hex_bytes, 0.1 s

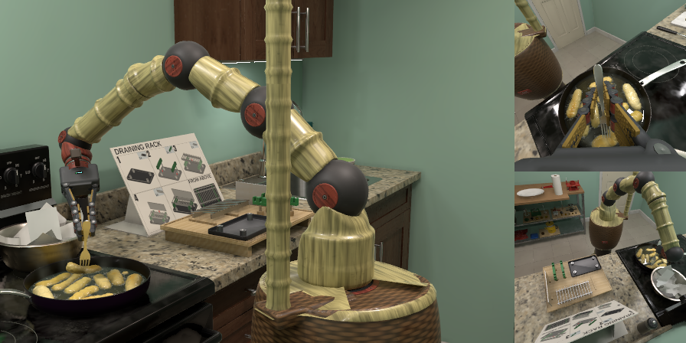R -400 425 1450, 26 63 -73, -95 5 -30, 13. Base. Camera 579, 0 20 98, 100 0 0

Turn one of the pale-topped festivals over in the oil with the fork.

82E7F58367C1794818FFF800800800
